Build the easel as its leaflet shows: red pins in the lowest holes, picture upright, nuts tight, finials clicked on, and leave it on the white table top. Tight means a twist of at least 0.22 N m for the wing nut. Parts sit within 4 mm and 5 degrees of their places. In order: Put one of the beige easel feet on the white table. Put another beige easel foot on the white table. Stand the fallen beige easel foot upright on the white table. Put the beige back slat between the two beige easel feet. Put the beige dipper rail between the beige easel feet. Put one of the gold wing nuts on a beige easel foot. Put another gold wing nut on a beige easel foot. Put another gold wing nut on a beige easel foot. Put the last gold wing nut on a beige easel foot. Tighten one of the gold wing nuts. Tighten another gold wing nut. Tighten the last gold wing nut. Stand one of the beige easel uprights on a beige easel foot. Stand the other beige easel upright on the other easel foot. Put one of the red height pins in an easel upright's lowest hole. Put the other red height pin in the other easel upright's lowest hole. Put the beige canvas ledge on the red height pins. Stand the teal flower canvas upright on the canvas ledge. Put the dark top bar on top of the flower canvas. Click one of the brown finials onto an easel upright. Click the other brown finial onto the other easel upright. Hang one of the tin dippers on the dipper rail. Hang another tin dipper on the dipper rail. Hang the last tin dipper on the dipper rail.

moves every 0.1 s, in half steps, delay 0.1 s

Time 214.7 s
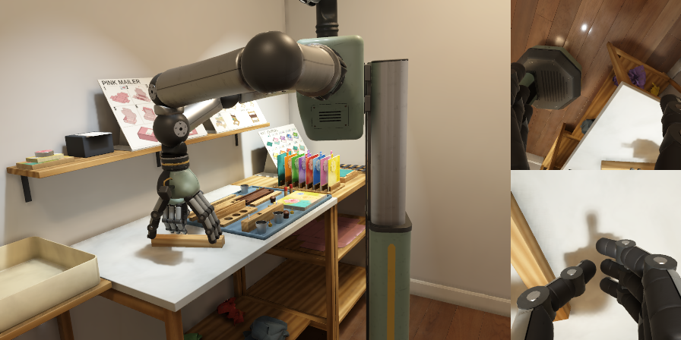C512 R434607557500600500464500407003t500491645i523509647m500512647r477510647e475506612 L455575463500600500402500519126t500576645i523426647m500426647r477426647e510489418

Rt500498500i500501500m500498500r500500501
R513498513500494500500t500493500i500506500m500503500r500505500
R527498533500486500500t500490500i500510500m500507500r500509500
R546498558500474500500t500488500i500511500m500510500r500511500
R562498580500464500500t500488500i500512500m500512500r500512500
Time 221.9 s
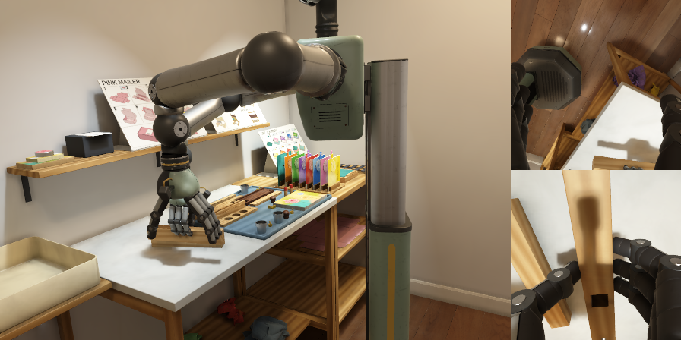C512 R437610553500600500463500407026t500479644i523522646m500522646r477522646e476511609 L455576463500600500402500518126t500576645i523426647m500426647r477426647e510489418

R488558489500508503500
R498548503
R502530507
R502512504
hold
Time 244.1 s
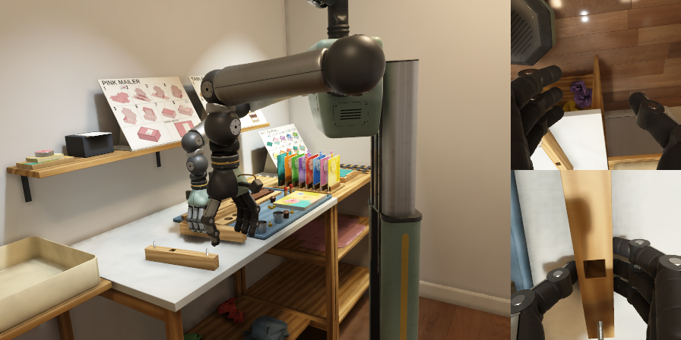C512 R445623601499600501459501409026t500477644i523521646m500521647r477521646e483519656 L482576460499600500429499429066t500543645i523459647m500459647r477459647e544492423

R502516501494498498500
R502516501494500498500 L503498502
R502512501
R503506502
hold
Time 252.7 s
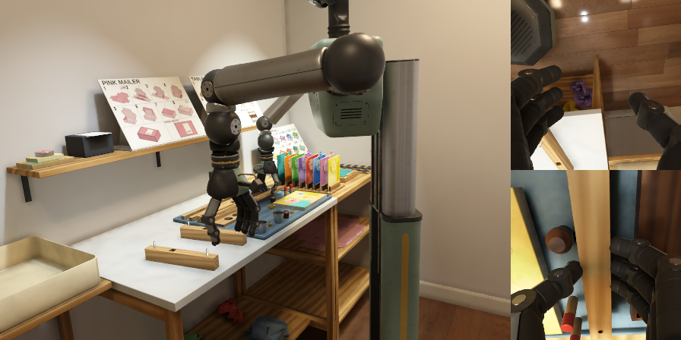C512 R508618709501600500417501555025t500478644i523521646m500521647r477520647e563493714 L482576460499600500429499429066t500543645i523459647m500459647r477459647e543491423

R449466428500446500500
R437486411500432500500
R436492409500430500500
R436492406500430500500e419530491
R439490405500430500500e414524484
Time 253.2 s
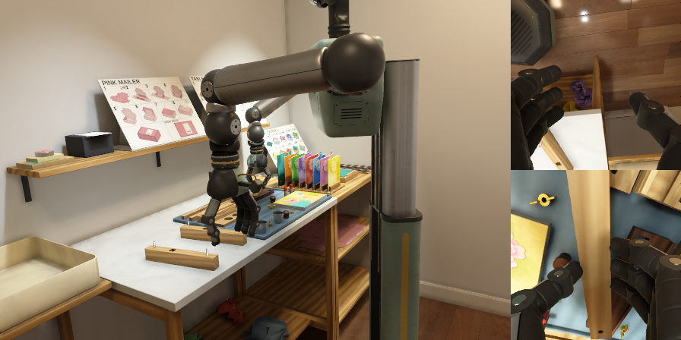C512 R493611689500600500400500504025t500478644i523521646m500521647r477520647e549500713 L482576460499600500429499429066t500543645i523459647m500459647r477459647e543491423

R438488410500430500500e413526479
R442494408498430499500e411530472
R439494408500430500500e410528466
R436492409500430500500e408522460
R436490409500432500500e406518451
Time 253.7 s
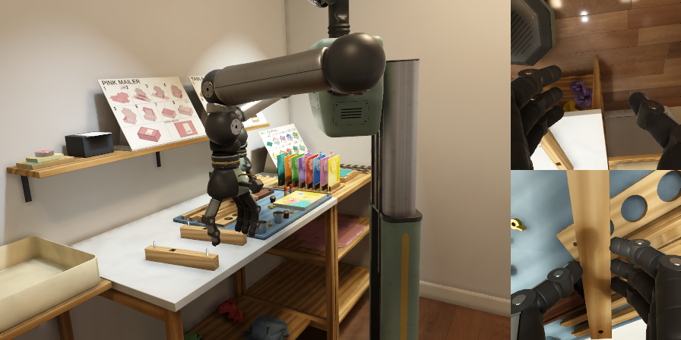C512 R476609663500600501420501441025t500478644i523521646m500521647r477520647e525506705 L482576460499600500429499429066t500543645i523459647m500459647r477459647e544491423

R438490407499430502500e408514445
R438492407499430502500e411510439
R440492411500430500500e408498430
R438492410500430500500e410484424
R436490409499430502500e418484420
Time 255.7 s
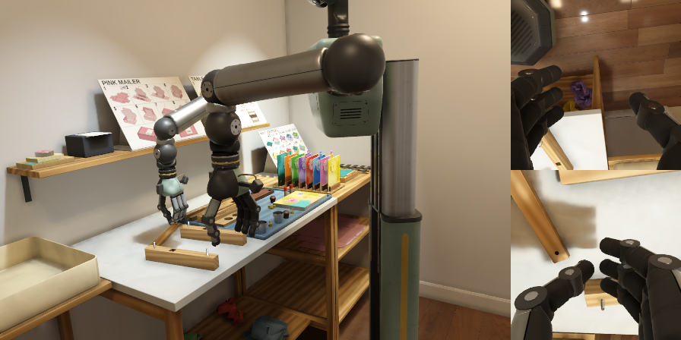C512 R422608586500600500590500456003t500490645i523512647m500510647r477509647e475504629 L482576460499600500429499429066t500543645i523459647m500459647r477459647e544491423

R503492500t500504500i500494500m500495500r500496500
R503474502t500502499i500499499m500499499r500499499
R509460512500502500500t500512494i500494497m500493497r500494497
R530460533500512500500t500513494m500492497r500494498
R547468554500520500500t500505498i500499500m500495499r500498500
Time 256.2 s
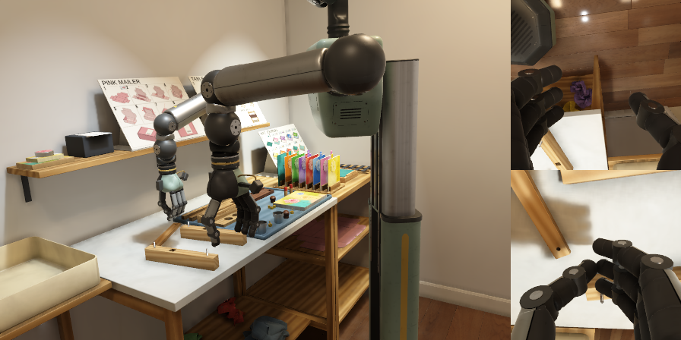C512 R423602587499600500589500455000t500495644i523504645m500508647r477503645e475500636 L482576460499600500429500429066t500543645i523459647m500459647r477459647e544491423

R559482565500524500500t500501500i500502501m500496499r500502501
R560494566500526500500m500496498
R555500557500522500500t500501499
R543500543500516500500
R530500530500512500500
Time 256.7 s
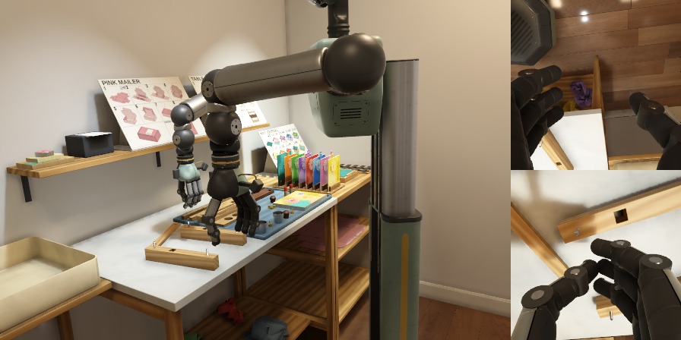C512 R436599602499600500578501438000t500494645i523505646m500508647r477503646e479499656 L482576460499600500429499429066t500543645i523459647m500459647r477459647e544491423

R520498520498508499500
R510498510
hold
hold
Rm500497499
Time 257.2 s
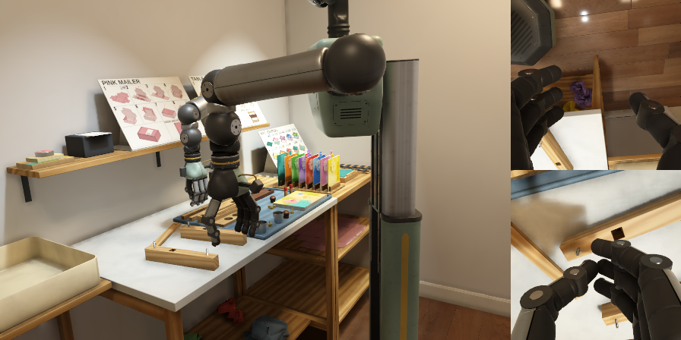C512 R441599606499600500574500433000t500494644i523505646m500508647r477504646e482500662 L482576460499600500429500429066t500543645i523459647m500459647r477459647e544491423

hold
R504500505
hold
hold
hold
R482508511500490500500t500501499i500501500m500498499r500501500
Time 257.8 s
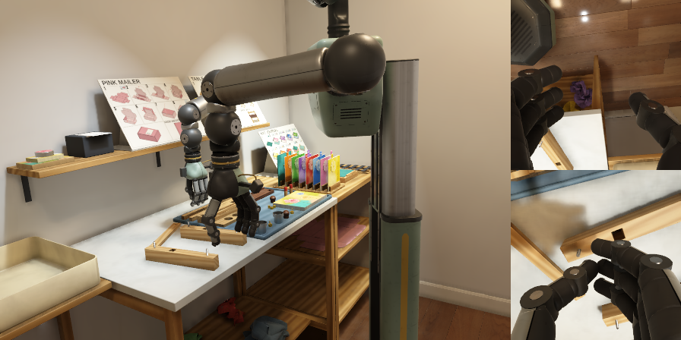C512 R441600607499600500574500433000t500494644i523505646m500508647r477504646e482500662 L482576460499600500429499429066t500543645i523459647m500459647r477459647e544491423

R457520520500476500500t500494500i500508501m500505500r500508501
R433532529500464500500t500482501i500517501m500513500r500518501
R412540536500454500500t500478501i500519501m500518500r500521501e477508437
R404544540500450500500t500482500i500516500m500516499r500517500
R408544538502452501500
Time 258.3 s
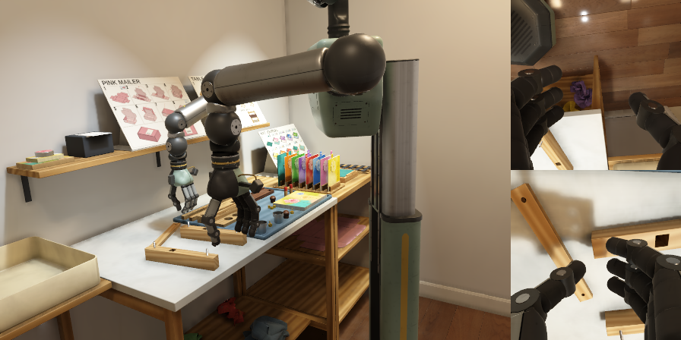C512 R424608613500600500591499458026t500477645i523521647m500522647r477521647e479502654 L482576460499600500429499429066t500543645i523459647m500459647r477459647e544491423

R430548532502462501500t500495500m500504500
R453550522500474503500
R476542512500486503500
R494532505500494503500
R502516501
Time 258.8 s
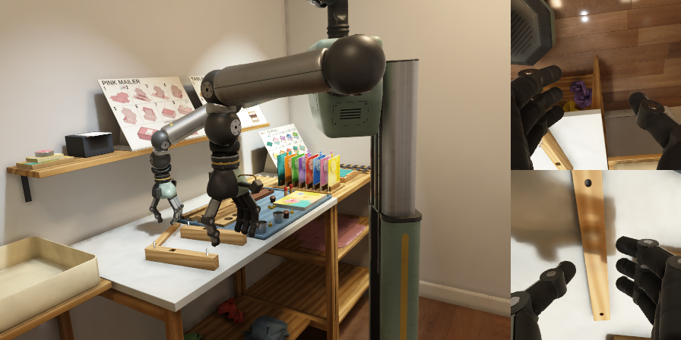C512 R409620619500600500599500483040t500470645i523528646m500528647r477528647e477514630 L482576460499600500429499429066t500543645i523459647m500459647r477459647e544491423

hold
R505498504
hold
hold
hold
R508498503
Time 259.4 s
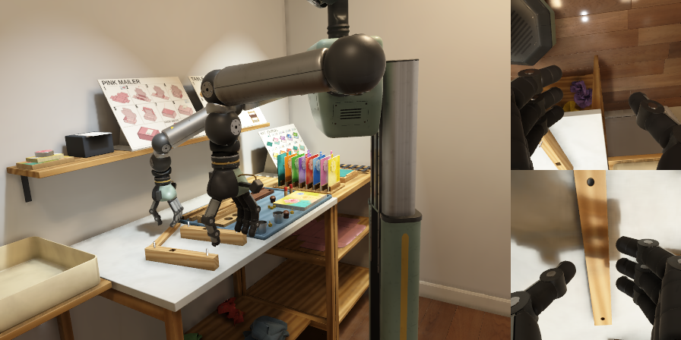C512 R409622619500600500599500483040t500470645i523528646m500528647r477528647e477516628 L482576460499600500429499429066t500543645i523459647m500459647r477459647e544491423

hold
R508498503
hold
hold
hold
R504510501
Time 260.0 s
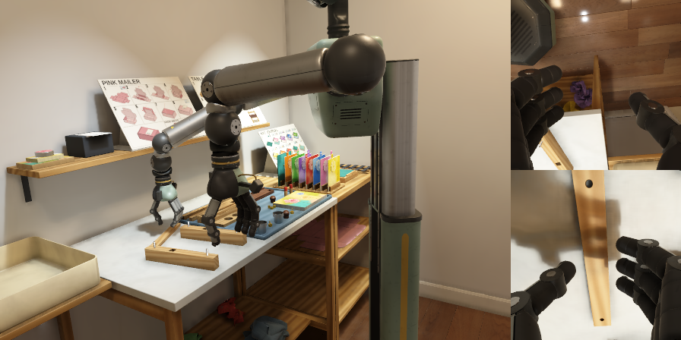C512 R409622619500600500599500483040t500470645i523528646m500528647r477528647e477515629 L482576460499600500429499429066t500543645i523459647m500459647r477459647e544491423

R504524501
R506532499
R504530501497500500500
R504524501
R506516502
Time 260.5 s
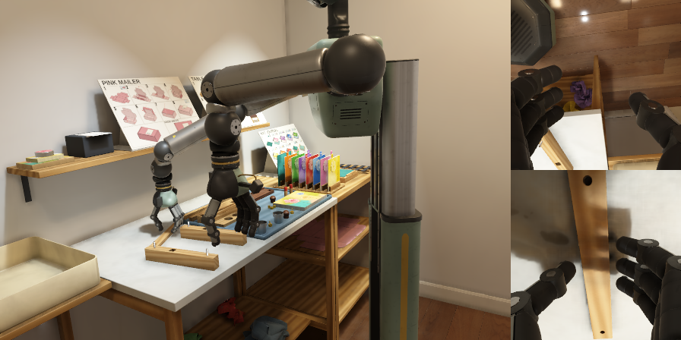C512 R409629619500600499599500483040t500470645i523528646m500528647r477528647e480525621 L482576460499600500429500429066t500543645i523459647m500459647r477459647e544491423

hold
R506500502
hold
hold
Rt500502500i500499500m500498500r500498500
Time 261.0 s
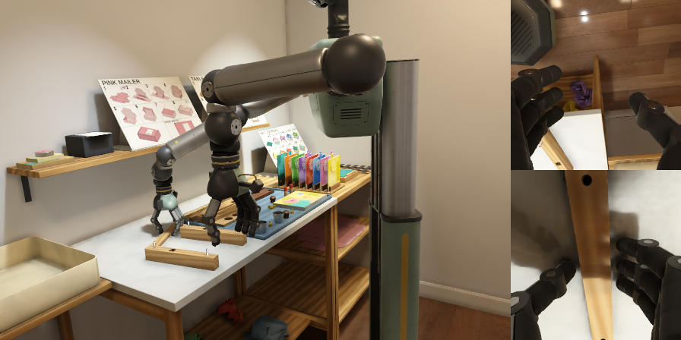C512 R409631619500600499599500483040t500470645i523528646m500528647r477528647e481526620 L482576460499600500429499429066t500543645i523459647m500459647r477459647e544491423

Rt500505500i500495500m500495500r500495500
hold
Rt500505500i500496500m500495500r500495500
Rt500505500i500496500m500495500r500495500
Rt500505500i500496500m500495500r500495500
Rt500505500i500496500m500495500r500499500
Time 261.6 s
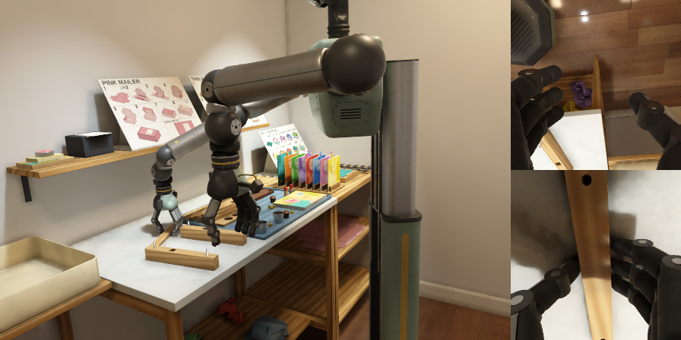C512 R409631619500600499599500483029t500475645i523523646m500522647r477522647e481526620 L482576460499600500429499429066t500543645i523459647m500459647r477459647e544491423

Rt500501500i500495500m500499500r500501500
Rt500505498i500499499m500498499r500497499
Rt500511496i500496498m500494498r500493498
Rt500518493i500493497m500491497r500490497
Rt500518493i500492498m500490497
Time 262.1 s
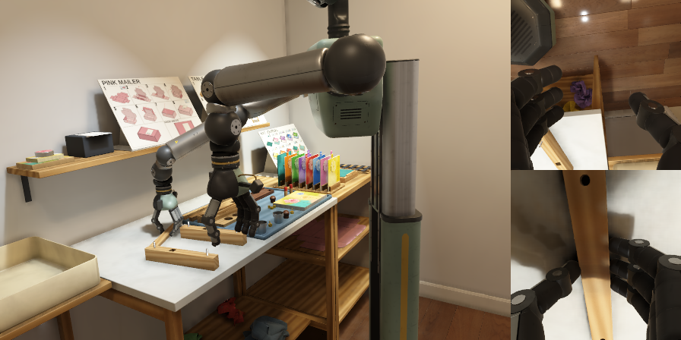C512 R409631619500600499599500483026t500477645i523520646m500520647r477520647e481526620 L482576460499600500429499429066t500543645i523459647m500459647r477459647e544491423

hold
Rt500517494
R506494502
R506478502
R505458504
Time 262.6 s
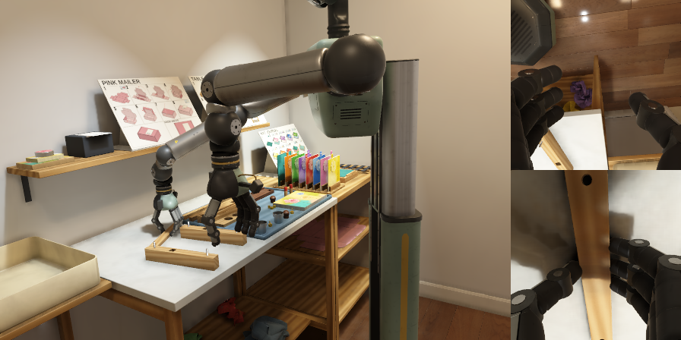C512 R409630618500600499599500483025t500478644i523520646m500520647r477520646e480524621 L482576460499600500429500429066t500543645i523459647m500459647r477459647e544491423

R506436505
R511422496
R521424473500506500500
R536436447500514500500
R545450421500520500500
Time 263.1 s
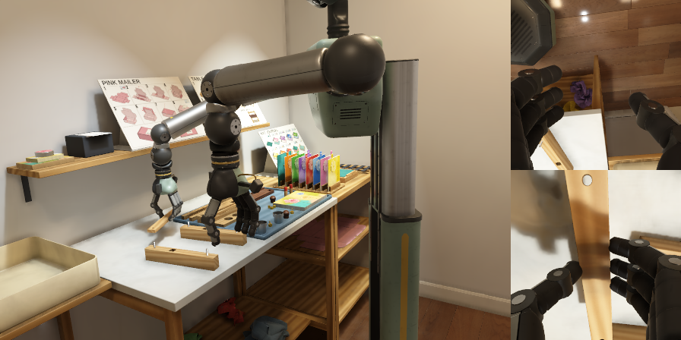C512 R411613615499600499598501480025t500478644i523520646m500520647r477520646e476511636 L482576460499600500429499429066t500543645i523459647m500459647r477459647e544491423

R550460408500522497500
R549468409500522497500
R543478420500520500500
R529510449500514500500
R517538475498508499500
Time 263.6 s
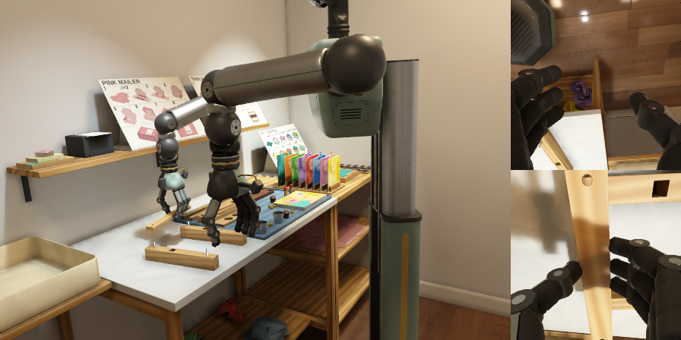C512 R423605592499600500592501462025t500478644i523520646m500520647r477520646e476506638 L482576460499600500429500429066t500543645i523459647m500459647r477459647e544491423

R509540492
R506526499
R503512502
hold
hold
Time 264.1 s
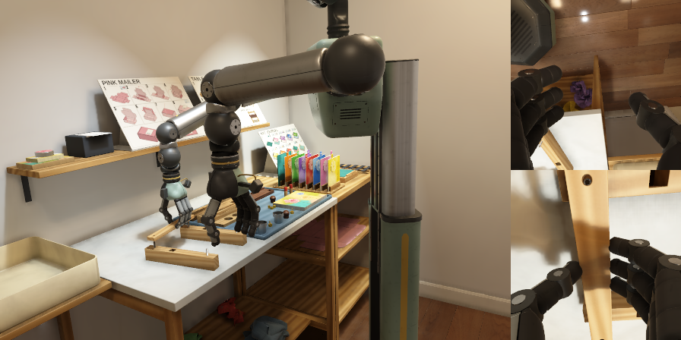C512 R424613590500600500591500459025t500478644i523520646m500520647r477520646e476511634 L482576460499600500429499429066t500543645i523459647m500459647r477459647e544491423

hold
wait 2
R502500501
R499500502
hold
hold
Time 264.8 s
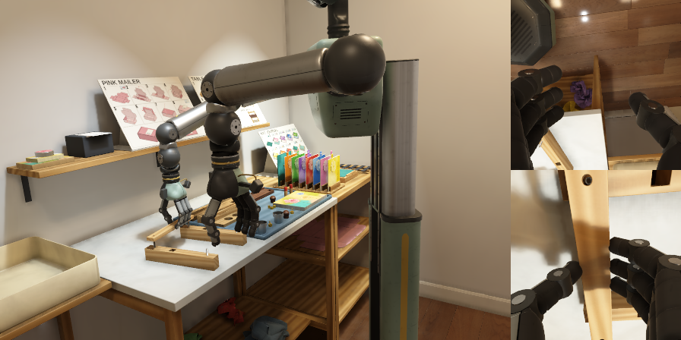C512 R423613590499600500591500459025t500478644i523520646m500520647r477520646e476511633 L482576460499600500429499429066t500543645i523459647m500459647r477459647e544491423

hold
R503500502t500516494i500491497
R503504502498500499500
R504508501
R504508501497500498500
R502508501
R502508501498500499500
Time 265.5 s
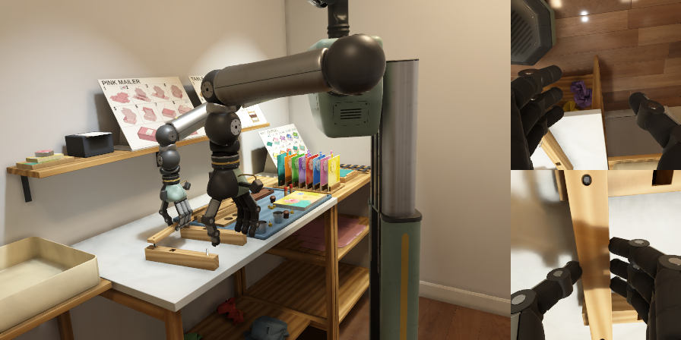C512 R424615590501600498591498459025t500478644i523520646m500520647r477520646e476513632 L482576460499600500429499429066t500543645i523459647m500459647r477459647e544491423

R503510502
R503510502
R503510502
R503510502
R504510501
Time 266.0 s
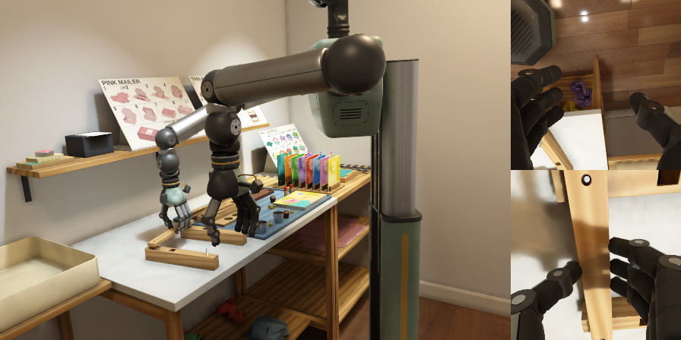C512 R424618590502600498591498459025t500478644i523520646m500520647r477520647e477515631 L482576460499600500429499429066t500543645i523459647m500459647r477459647e544491423

R503508500
R502506501
R502504504
hold
hold
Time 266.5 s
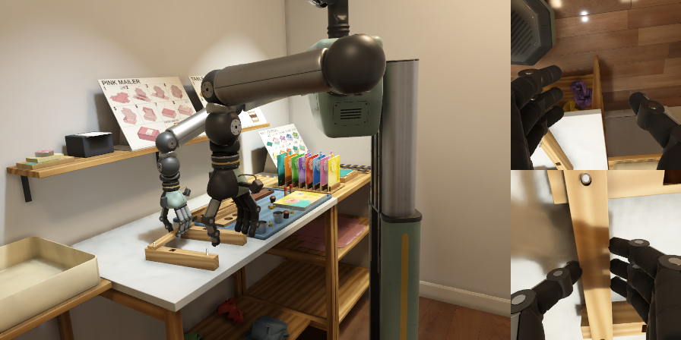C512 R423620589501600498591498459025t500478644i523520646m500520647r477520647e477516629 L482576460499600500429499429066t500543645i523459647m500459647r477459647e544491423

Rt500515495
Rt500507498i500496499m500496499r500496499
Rt500499500i500500501m500500501r500500501
Ri500501500m500501500r500501500
hold
R503500502t500500499i500501499m500501499r500501499
Rt500499500i500502500m500502500r500502500
Rt500495500i500506500m500506500r500506500
Rt500491500i500507500m500508500r500508500
Rt500493500r500506500
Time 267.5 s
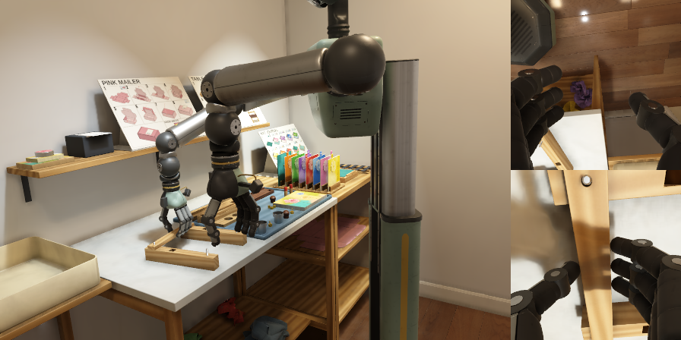C512 R423621590502600498591498459032t500475644i523524646m500524647r477524647e477516629 L482576460499600500429499429066t500543645i523459647m500459647r477459647e544491423

Rt500496500
Ri500502500m500501500
hold
R503484502
R503462502
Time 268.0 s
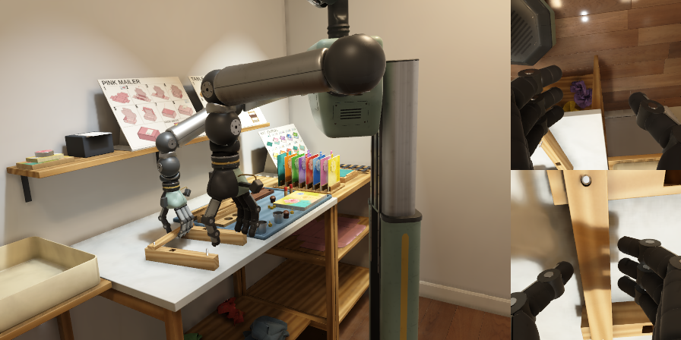C512 R424621590502600498591498459044t500468645i523530646m500530647r477530647e477516629 L482576460499600500429499429066t500543645i523459647m500459647r477459647e544491423

R518452519500502500500e496466542
R543460546500504500500
R564476571500506500500
R577490587500506500500
R584498592502506501500
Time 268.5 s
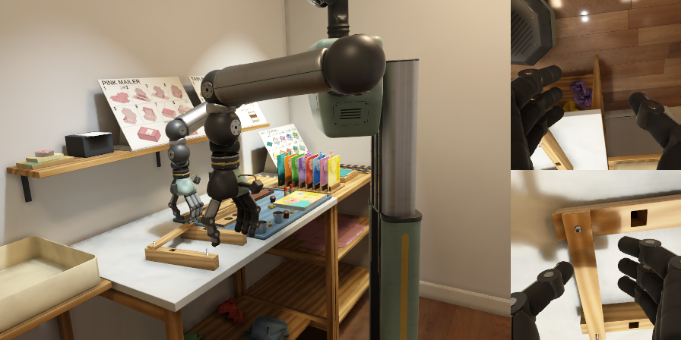C512 R436611603501600498590499456044t500468645i523530646m500530647r477530647e480509655 L482576460499600500429500429066t500543645i523459647m500459647r477459647e544491423

R585502590500508500500
R583502589501508498500
R584502592501508498500
R584502592500506500500
R584502592502506501500e571486585
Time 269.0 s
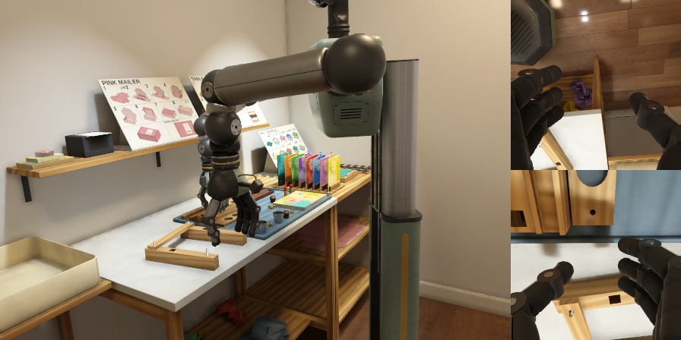C512 R458612628500600499586500450044t500468645i523530646m500530647r477530647e497509683 L482576460499600500429500429066t500543645i523459647m500459647r477459647e544491423

R582502590502508501500
R577502584500508500500
R565514570500506500500
R548528552
R529532532500502500500
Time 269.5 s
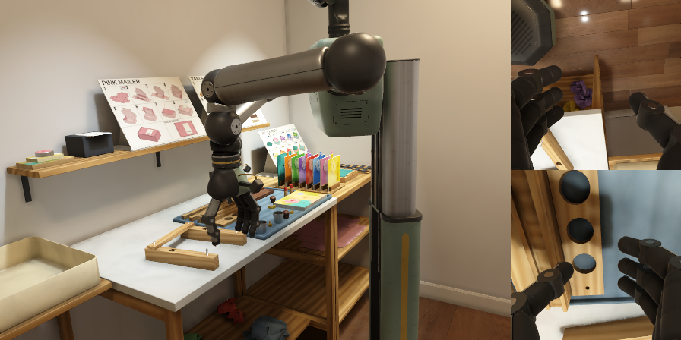C512 R475615647499600500583501445044t500468645i523530646m500530647r477530647e513506698 L482576460499600500429499429066t500543645i523459647m500459647r477459647e544491423

R512530514
R505520504
hold
hold
R502498501
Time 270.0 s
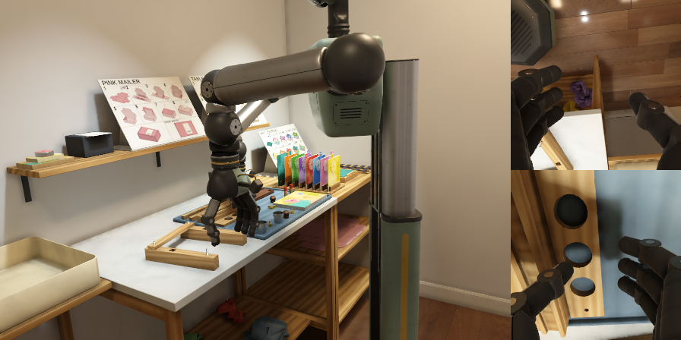C512 R478620650499600500583501444044t500468645i523530646m500530647r477530647e517509700 L482576460499600500429499429066t500543645i523459647m500459647r477459647e544491423

hold
hold
R500500500
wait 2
R503498500r500499500
Rt500503500i500497500m500496500r500496500
Rt500507500i500493500m500493500r500493500
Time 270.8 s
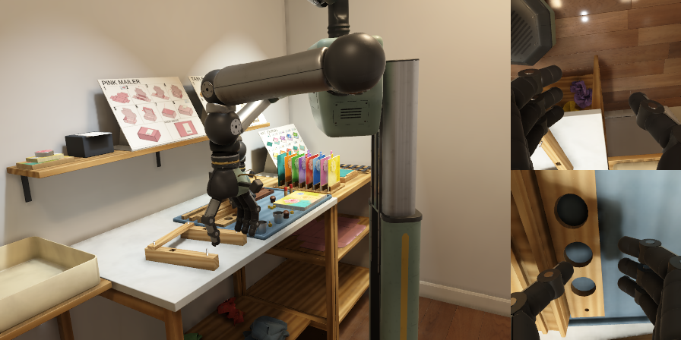C512 R478620650499600500583501444044t500468645i523530646m500530647r477529647e517509700 L482576460499600500429499429066t500543645i523459647m500459647r477459647e544491423

Rt500510500i500490500m500490500r500490500
Rt500510500i500490500m500495500r500495500
Rt500504500i500496500m500495500r500495500
Rt500504500i500497500m500496500r500496500
Rt500504499i500499500m500497499r500497499
